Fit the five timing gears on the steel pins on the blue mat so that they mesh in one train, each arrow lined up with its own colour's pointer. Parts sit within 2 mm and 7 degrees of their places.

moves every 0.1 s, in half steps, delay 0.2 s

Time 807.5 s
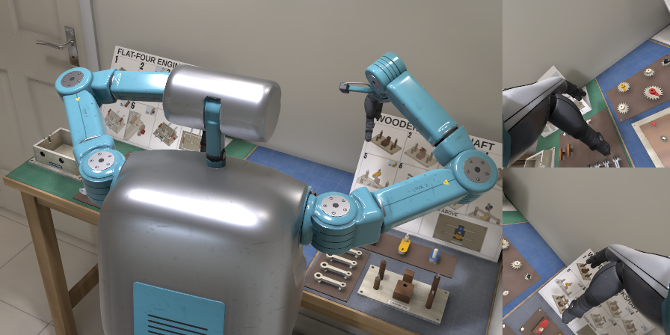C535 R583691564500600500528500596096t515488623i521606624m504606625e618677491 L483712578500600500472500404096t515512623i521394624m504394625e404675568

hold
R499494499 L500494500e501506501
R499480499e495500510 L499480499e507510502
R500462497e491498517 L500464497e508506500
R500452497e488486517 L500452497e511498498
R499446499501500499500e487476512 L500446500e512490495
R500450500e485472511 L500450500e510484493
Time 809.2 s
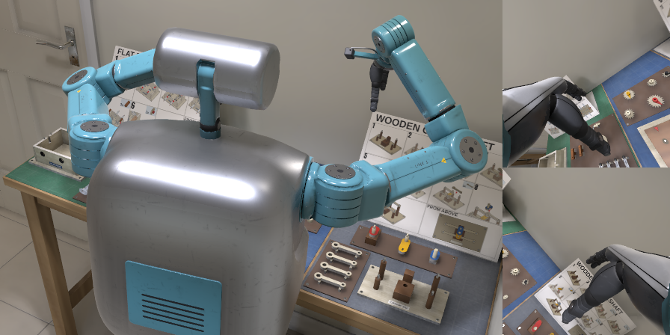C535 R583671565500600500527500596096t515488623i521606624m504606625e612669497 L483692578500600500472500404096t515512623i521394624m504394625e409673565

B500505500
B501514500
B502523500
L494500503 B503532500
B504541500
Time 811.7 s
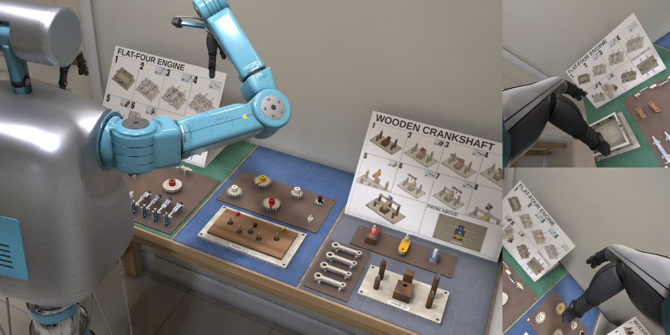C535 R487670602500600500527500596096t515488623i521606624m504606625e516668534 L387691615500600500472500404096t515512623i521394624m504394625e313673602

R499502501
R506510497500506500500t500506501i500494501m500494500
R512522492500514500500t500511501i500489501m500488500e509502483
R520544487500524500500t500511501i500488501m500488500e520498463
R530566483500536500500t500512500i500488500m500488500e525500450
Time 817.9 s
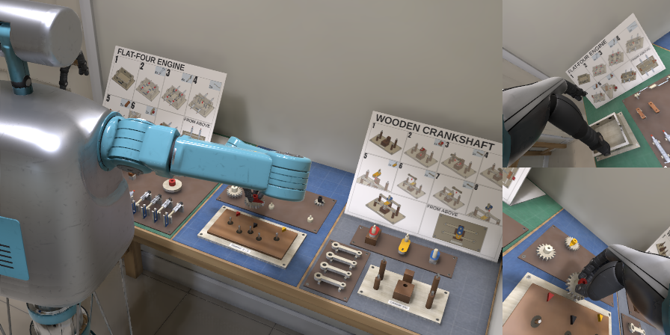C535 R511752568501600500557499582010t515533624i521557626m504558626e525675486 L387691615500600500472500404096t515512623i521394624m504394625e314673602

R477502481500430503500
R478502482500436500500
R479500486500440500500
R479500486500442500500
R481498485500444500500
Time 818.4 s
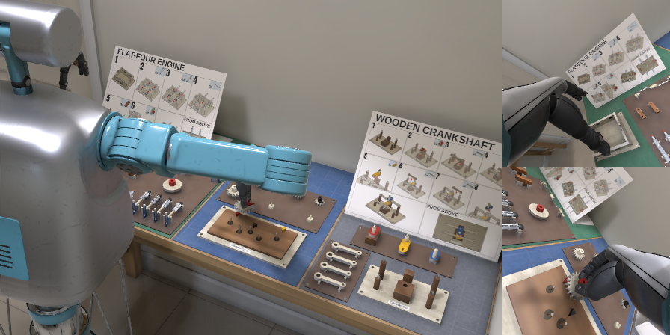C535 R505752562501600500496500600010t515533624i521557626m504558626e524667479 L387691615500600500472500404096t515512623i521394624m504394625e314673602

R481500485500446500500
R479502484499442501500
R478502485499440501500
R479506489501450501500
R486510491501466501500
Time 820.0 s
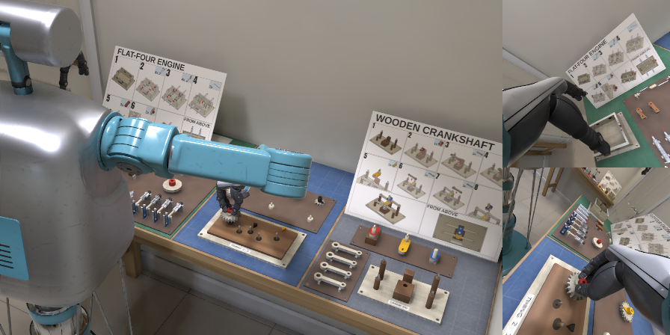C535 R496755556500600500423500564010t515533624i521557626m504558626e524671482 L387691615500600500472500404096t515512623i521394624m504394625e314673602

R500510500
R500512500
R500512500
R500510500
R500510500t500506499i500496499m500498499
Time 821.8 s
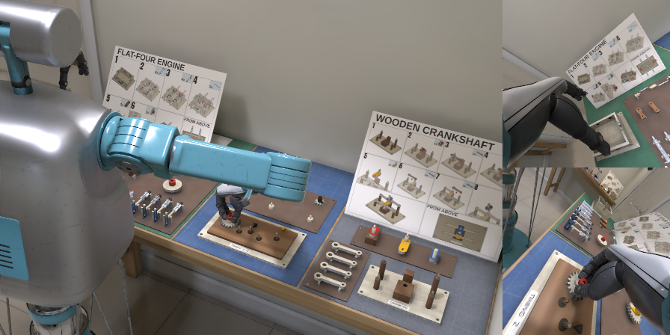C535 R496761556500600500423500564013t515531625i522559626m504559626e524675484 L387691615500600500472500404096t515512623i521394624m504394625e314673602

Rt500490499i500510500m500509500
Rt500494500
Rt500499500
Rt500501500
R500494500t500497500i500505500m500505500
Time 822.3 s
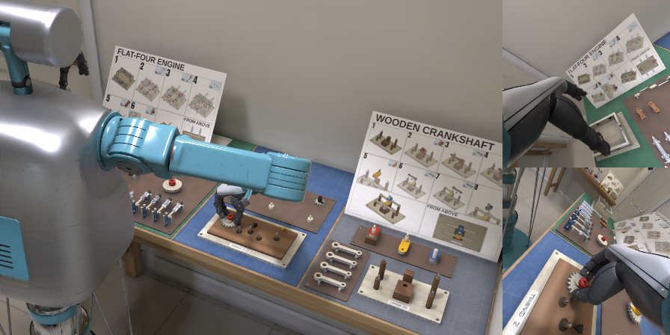C535 R496761556500600500423500564031t515522625i522569626m504569626e524675484 L387691615500600500472500404096t515512623i521394624m504394625e314673602

R500488500
R501478501
R501472504
R508474517
R517482536
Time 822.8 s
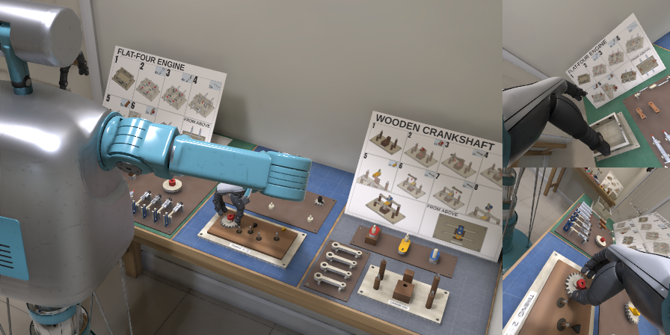C535 R496759557500600500423500564039t515520625i522574626m504574626e524673483 L387691615500600500472500404096t515512623i521394624m504394625e314673602

R529492561499502501500e503528538
R539498581e501544557
R547498598500502500500e496552572
R548502602
R551500605501502499500
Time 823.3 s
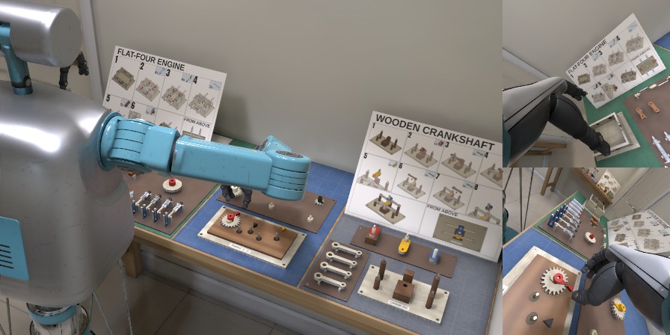C535 R502754569500600500424500564040t515519625i522575626m504574626e525678491 L387691615500600500472500404096t515512623i521394624m504394625e314673602

R550502604
R545504595500502497500
R538506582
R529504558500502497500
R518504535
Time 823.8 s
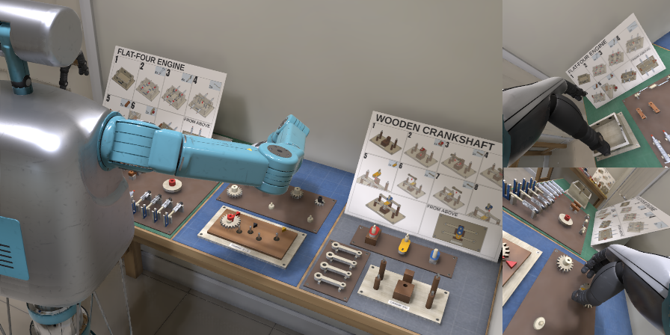C535 R515755596499600500424500565040t515519625i522575626m504574626e519691516 L387691615500600500472500404096t515512623i521394624m504394625e314673602

R509502516501502499500
hold
hold
hold
hold
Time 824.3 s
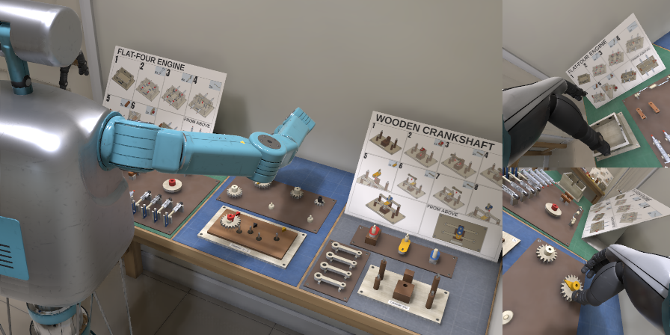C535 R519756604500600500425500566040t515519625i522575626m504574626e515692527 L387691615500600500472500404096t515512623i521394624m504394625e314673602

hold
R501502499
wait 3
R500508500t500507500i500494500m501494500
R499518501
R499524501t500507500i500494500m500494500
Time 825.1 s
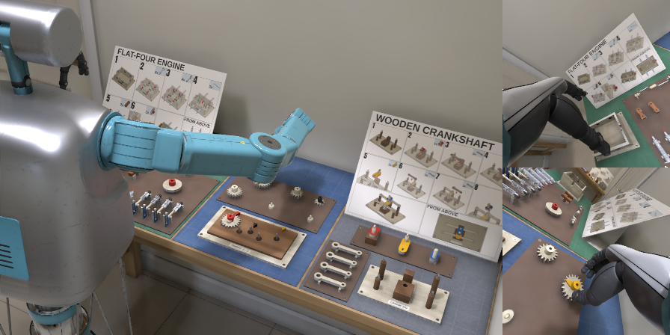C535 R519756604500600500425500567040t515519625i522575626m504574626e515692527 L387691615500600500472500404096t515512623i521394624m504394625e314673602

R501524501t500506500i500494500m500494500
R500518500t500505500i500494500m500494500
R500510500t500505500i500494500m500494500
R500504500t500505500i500493500m500494500
Rt500506500i500494500m500494500
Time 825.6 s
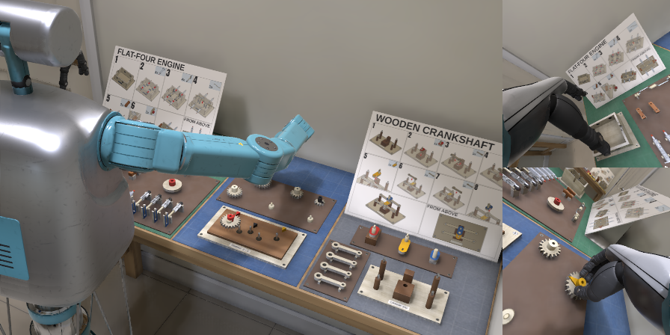C535 R519761604500600500425500566020t515529625i522565626m504564626e513695528 L387691615500600500472500404096t515512623i521394624m504394625e314673602

Rt500506500i500493500m500494500
Rt500502499i499497499m500499499
Rt500506497i499496498m500498498
Rt501511496i499494497m500498498
hold
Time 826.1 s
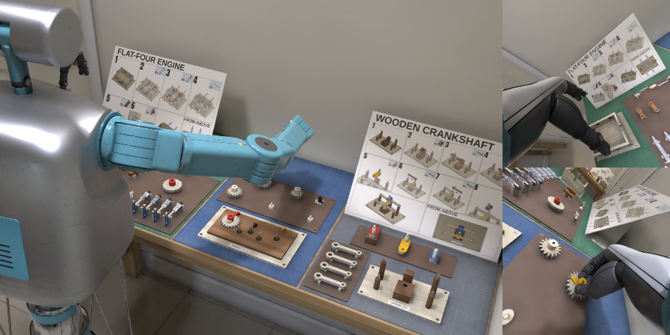C535 R519762605500600500425500566012t515532625i521559626m504559626e513695529 L387691615500600500472500404096t515512623i521394624m504394625e314673602

Rt501509498m500497499
hold
hold
R500494500
R500486500
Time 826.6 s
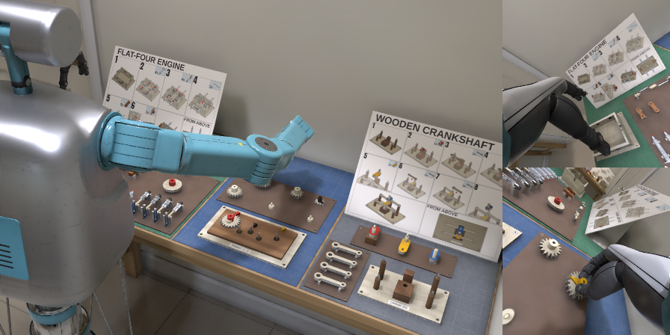C535 R519762604500600500425500566010t515533624i521558625m504559625e513695529 L387691615500600500472500404096t515512623i521394624m504394625e314673602

R500472500e512480492
R500462500500502500500
R500460494500508500500
R503468486500518500500
R505480473500536500500
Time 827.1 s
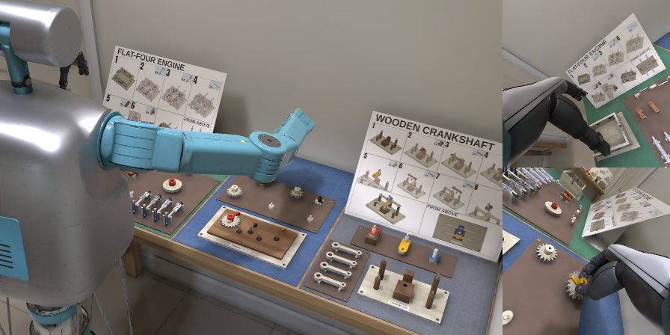C535 R519755604500600500426500568010t515533625i521558625m504559625e515692527 L387691615500600500472500404096t515512623i521394624m504394625e313673602

R506492462503552500500
R506498454503564500500
R506500451503568500500
R505500452503568500500
R503500453501564501500
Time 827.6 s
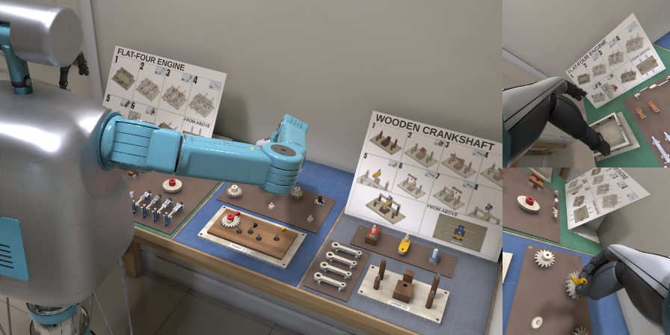C535 R521752595501600501461500592010t515533625i521558625m504559625e522686508 L387691615500600500472500404096t515512623i521394624m504394625e313673602

R503500453501564501500
R505500455503566500500
R506500454501568499500
R507498452501570499500
R507498452501572499500
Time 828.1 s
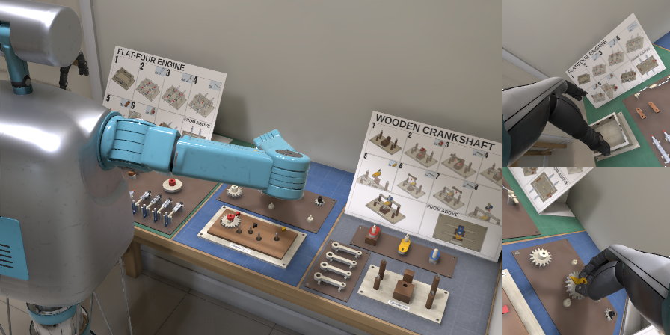C535 R522752583502600501520498598010t515533625i521558625m504559625e525678492 L387691615500600500472500404096t515512623i521394624m504394625e313673602

R509498451501574499500
R509500451500574497500
R508500449500574497500
R506502451499574499500
R506502451497574497500
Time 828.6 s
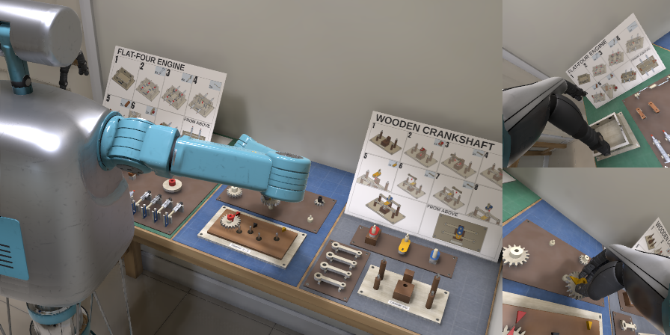C535 R524752569505600500576496565010t515533625i521558625m504559625e525677488 L387691615500600500472500404096t515512623i521394624m504394625e313673602

R508502449497574497500
R508502449497574500500
R508502449497574500500
R508502449496574498500
R506502451496570498500
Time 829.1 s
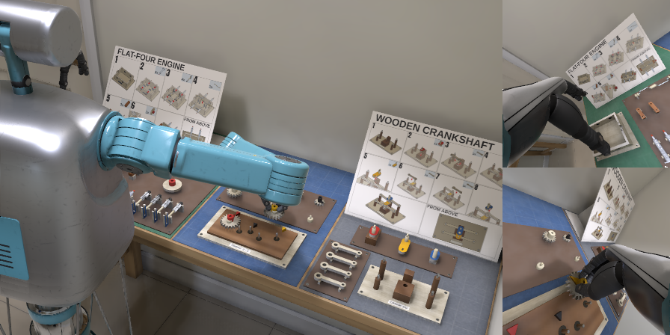C535 R526752556505600497600495503010t515533625i521558625m504559625e524682492 L387691615500600500472500404096t515512623i521394624m504394625e313673602

R506504454496566501500e498508515
R504508461496556501500e500504511
R504510472497542500500
R501512483497526500500
R500510492499512501500
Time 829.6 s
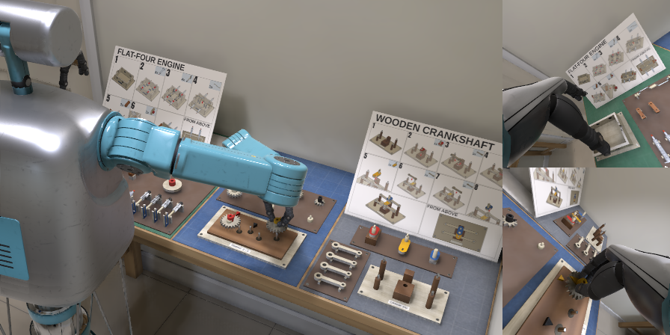C535 R527753544503600492585494448010t515533625i521558625m504559625e524685495 L387691615500600500472500404096t515512623i521394624m504394625e313673602

hold
R500502500
hold
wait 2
R500500497506500500500
R502502493515500502500
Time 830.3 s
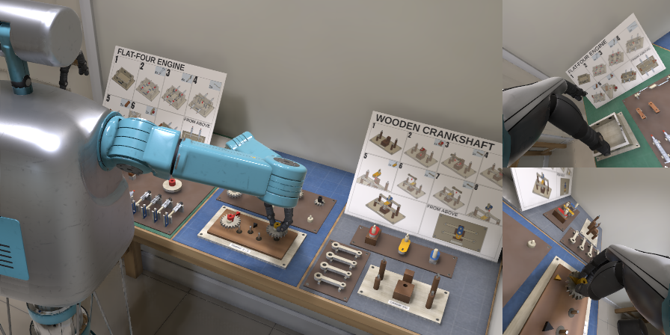C535 R527754542501600491580494441010t515533625i521558625m504559625e523686495 L387691615500600500472500404096t515512623i521394624m504394625e314673602

R502506493515502502500
R502508496
R500508500503500500500
R501508501
R500510500
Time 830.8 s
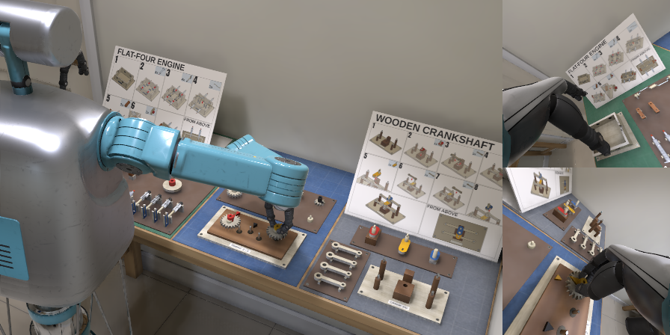C535 R528755541501600499580499440010t515533625i521558625m504559625e524683492 L387691615500600500472500404096t515512623i521394624m504394625e313673602

R500510500
R500512500
R500512500
R500510500
R500510500
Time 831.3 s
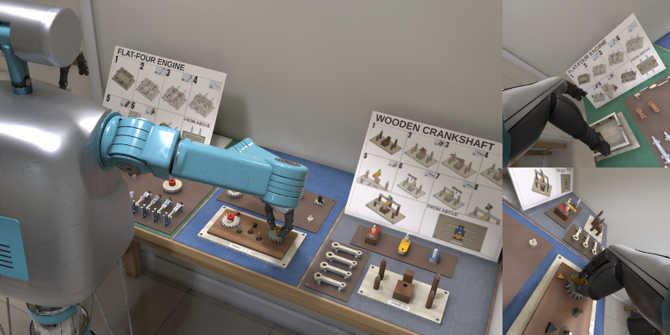C535 R528758541501600500580499440010t515533625i521558625m504559625e524684492 L387691615500600500472500404096t515512623i521394624m504394625e313673602

R500512500
R500512500
R501508499
Rt500509497i500496499
hold
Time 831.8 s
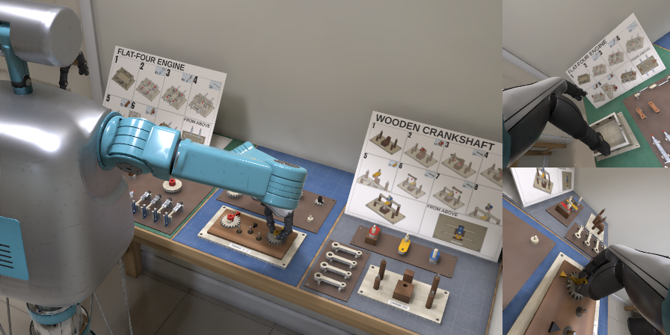C535 R528761541501600500580499440010t515533625i521558625m504559625e523685492 L387691615500600500472500404096t515512623i521394624m504394625e314673602

hold
Rt500505499i500498499m500499500
R500504500t500500501i499500500m500500501
Rt500499500i500501500m500501500
Rt500499500i500502500m500502500
Rt500498499i500503500m500503499
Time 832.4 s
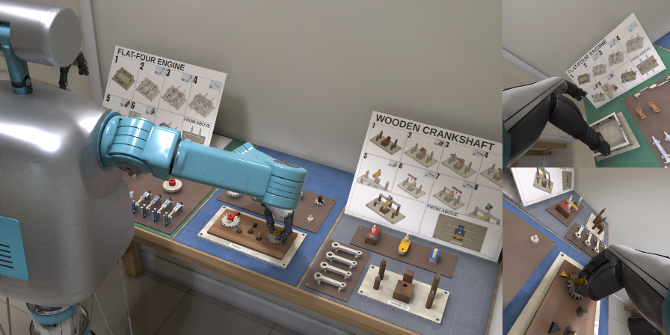C535 R528761541501600500580499440011t515532625i521558625m504559625e523685492 L387691615500600500472500404096t515512623i521394624m504394625e314673602

Rt500498500i500503500m500503500
R500498500t500492500i500509500m500508500
R500496500t500490500i500509500m500508500
R500490500t500493500
R500482500t500498500
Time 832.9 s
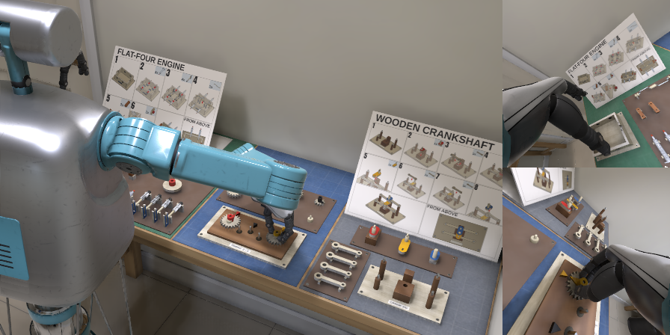C535 R528761541501600500580499440019t515529625i521563625m504563625e523685492 L387691615500600500472500404096t515512623i521394624m504394625e314673602

R500476500t500501500
R500474500
R500478500t500501500
R501484501
R500492500
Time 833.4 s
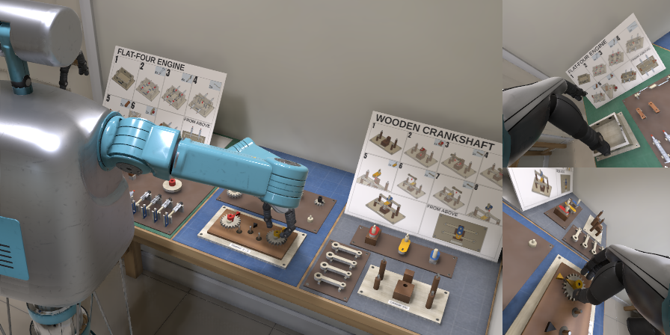C535 R528756541501600500580500440032t515523625i521570625m504570625e524683491 L387691615500600500472500404096t515512623i521394624m504394625e314673602

R500498500
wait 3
Rt500497500i499505501m500496498
Rt500486501i498517502m501484487
Rt500474500i496528500m502474467
Rt500470499i495529498m502480461
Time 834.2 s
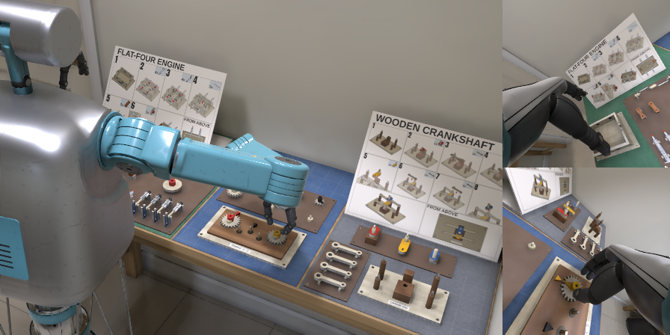C535 R528754541501600500580499440032t515523625i521571626m504569625e524682491 L387691615500600500472500404096t515512623i521394624m504394625e314673602

Rt500476497i496520496m501491468
Rm501498480
hold
Ri500501500m500499495
Rm500500498
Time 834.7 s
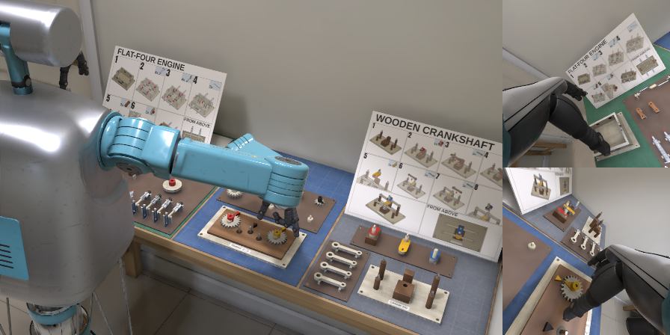C535 R528754541501600500580499440070t515489623i515604624m506544580e524682491 L387691615500600500472500404096t515512623i521394624m504394625e314673602

hold
R503498503t501510502i500489502
R509498513500498500500t501515502i500488502
R520496528500496500500t501516501i500489501
R538494547500492500500t500512500i500490500
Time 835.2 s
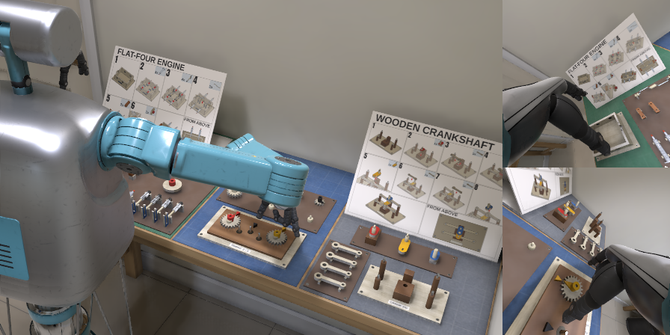C535 R528754542501600500580499440069t515489623i515603624m506544575e524682491 L387691615500600500472500404096t515512623i521394624m504394625e314673602

R553494569500488500500t500510500i500489500
R563498583500486500500t500512500i500489500
R570498590500484500500t500513500i500489500
R573500593500484500500t500511500i500489500e487520569
R572500592501484499500t500499500i500498500e484514574
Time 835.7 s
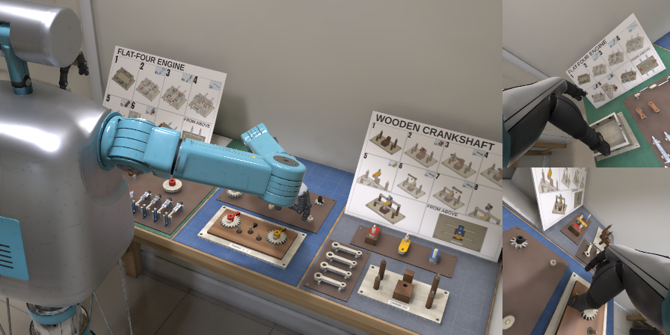C535 R539753556500600500585500447039t516510625i515584626m506544575e523687499 L387691615500600500472500404096t515512623i521394624m504394625e314673602

R567502587501484499500t500504499i500494499m500500498
R558508577501486499500t499500500i500496500m500500499
R545516557503490497500t500504500m500500501
R528518536503492497500t500501500i500499500m500500501
R513514517t500506499i500494499m500500499
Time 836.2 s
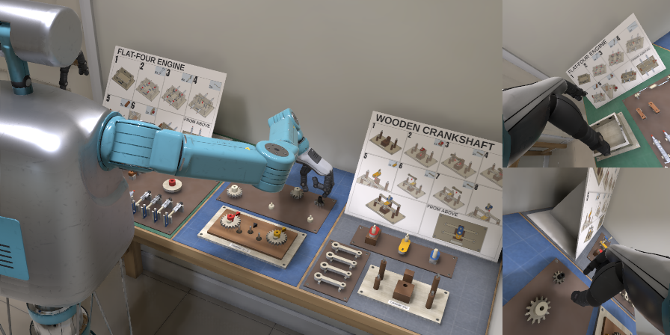C535 R557754579499600499591501459024t515519624i515574625m506544573e518692519 L387691615500600500472501404096t515512623i521394624m504394625e314673602

R505508506t499500500i500499500m500501500
Rt500503500i500496500m500500499
R500502500t500499500i500502500m500500501
hold
Rt500499500
